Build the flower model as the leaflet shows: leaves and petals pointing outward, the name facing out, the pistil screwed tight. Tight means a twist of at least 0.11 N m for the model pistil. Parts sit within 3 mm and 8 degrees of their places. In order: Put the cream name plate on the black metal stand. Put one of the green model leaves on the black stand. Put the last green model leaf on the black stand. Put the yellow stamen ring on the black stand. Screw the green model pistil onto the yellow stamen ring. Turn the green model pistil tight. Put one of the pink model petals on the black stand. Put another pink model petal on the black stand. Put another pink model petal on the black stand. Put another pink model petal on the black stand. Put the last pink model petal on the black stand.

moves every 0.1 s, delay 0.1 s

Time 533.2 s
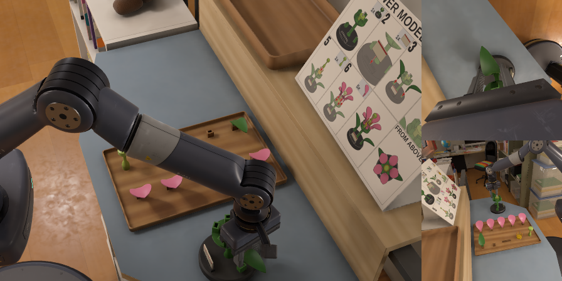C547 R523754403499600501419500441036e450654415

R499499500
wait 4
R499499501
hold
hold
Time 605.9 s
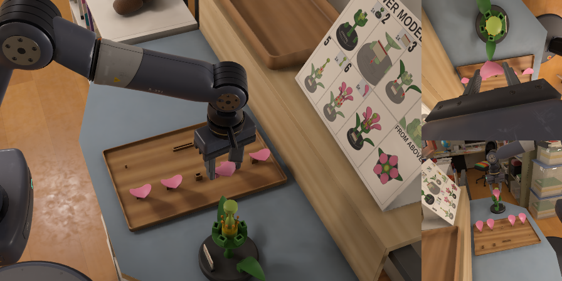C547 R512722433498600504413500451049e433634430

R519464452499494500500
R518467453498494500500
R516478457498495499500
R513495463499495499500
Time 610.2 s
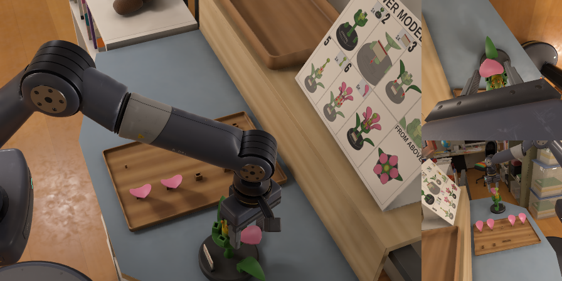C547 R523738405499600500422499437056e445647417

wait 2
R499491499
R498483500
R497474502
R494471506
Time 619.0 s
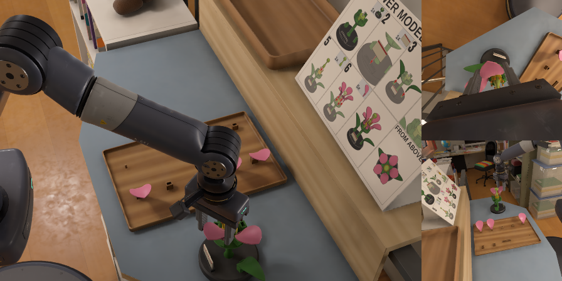C547 R507734404499600500416499554049e434635418

R499507500
R499505500
hold
hold
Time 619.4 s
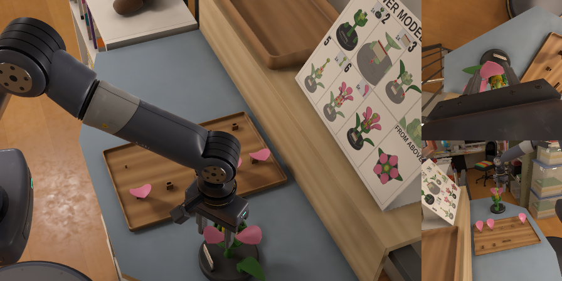C547 R507737404499600500416499554049e435636417

R499500500500500500510
R499500500500500500507
hold
hold
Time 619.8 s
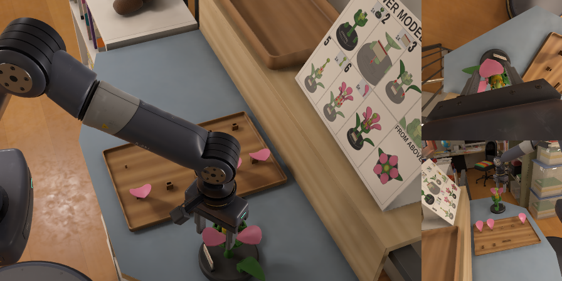C547 R507738404499600500416499554056e435636417

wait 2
R499492500
R499484500
R499475500
R500469502500498500500
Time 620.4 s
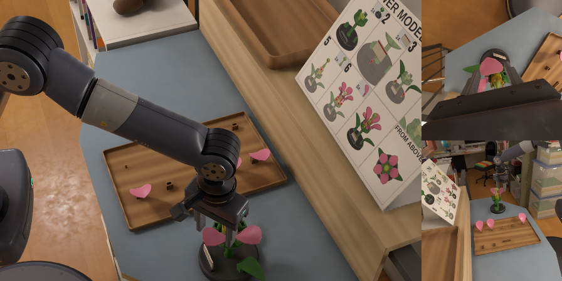C547 R507735404499600500416499554056e434635418

R501465511501495500500
R502469521501491500506
R503480533501487500500
R505494544501483500500
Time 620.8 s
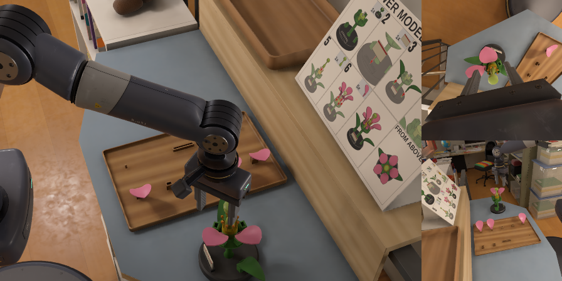C547 R507721409499600501412498547056e430632420

R507508553501480500500
R507517557502478500500
R507520558502477500500
R507521559502477499500
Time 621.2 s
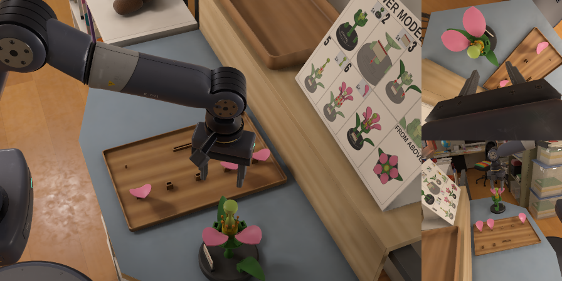C547 R510723431498600502402498520062e432633429

R508522558502477499500
R507524556502477499500
R507529551502479499500
R505534545502481499500
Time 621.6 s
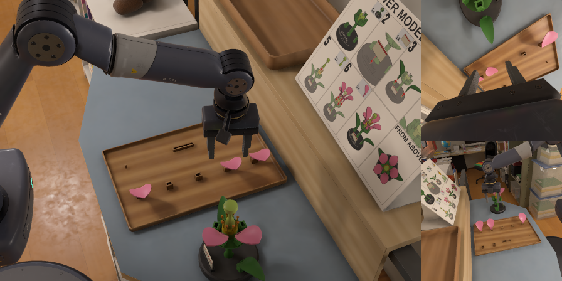C547 R514733456498600504401498485062e439640440

R504538532502486499500
R502537519502491499500
R501531508
R500520502
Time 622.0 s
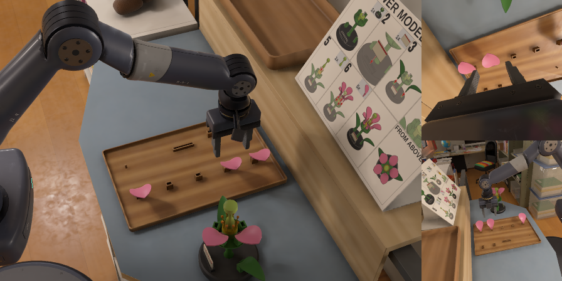C547 R516749472498600505407500463062e446649448

R499510500
hold
R499499499
hold
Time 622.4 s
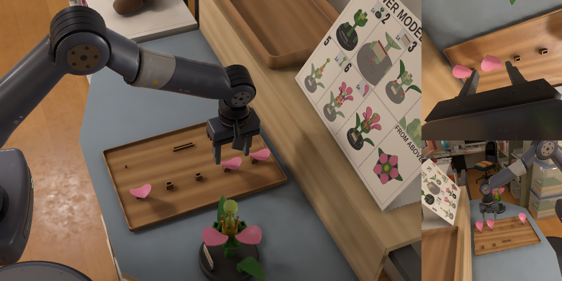C547 R516755472498600506407500463062e447652449

hold
hold
hold
R499499498
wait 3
R500502500
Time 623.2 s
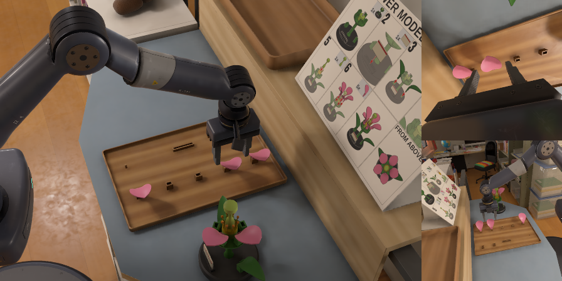C547 R516755472498600506407500463062e447652448

R501505499500499500500
R500509499
R499511499
R499511500
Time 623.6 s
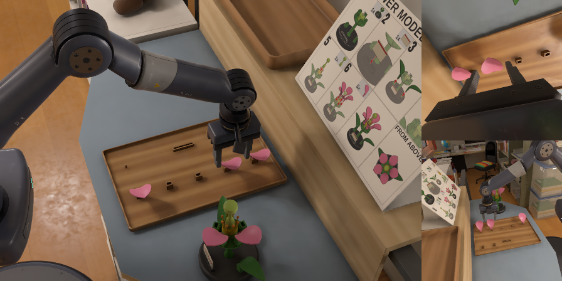C547 R516758472498600506407500462062e448653449

R499508500
R499505499
R499503499
hold
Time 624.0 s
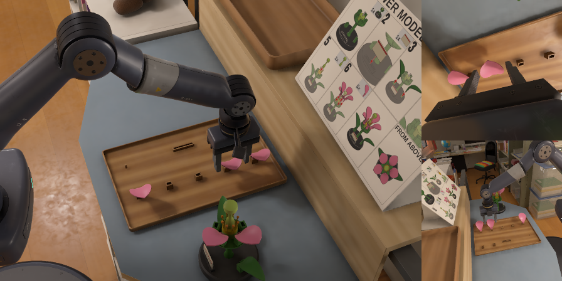C547 R516762472498600506407500462062e450655449

hold
R499499499500500500460
R499499499500500500460
R500499499500500500460
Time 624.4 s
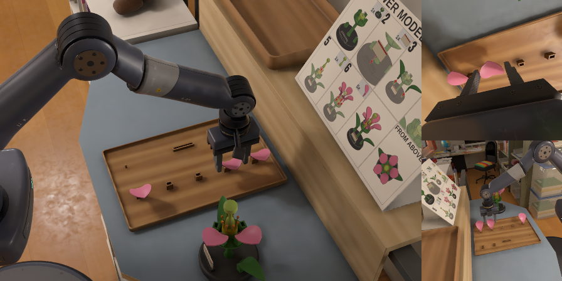C547 R516762472498600506407500462052e450656449

R500499500500500500460
R499499500500500500490
R499499499500500500490
R499499499500500500490
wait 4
R499492499
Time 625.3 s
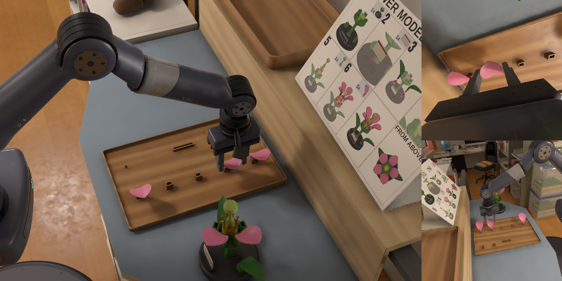C547 R516762472497600506407500462049e450656449

R500484498
R501479491500497499500
R503476481500492499500
R505474469500478499500
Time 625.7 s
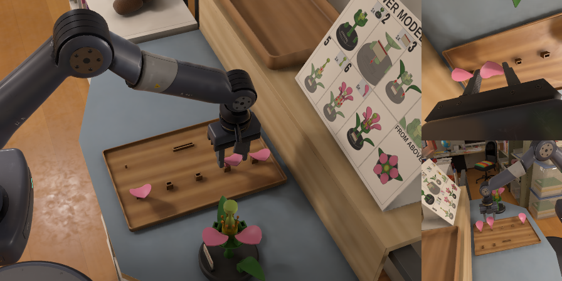C547 R517756470498600505408500460049e448653448

R508472459499464498500
R508474455499456498500
R508476455499455498500
R509475454498453498500
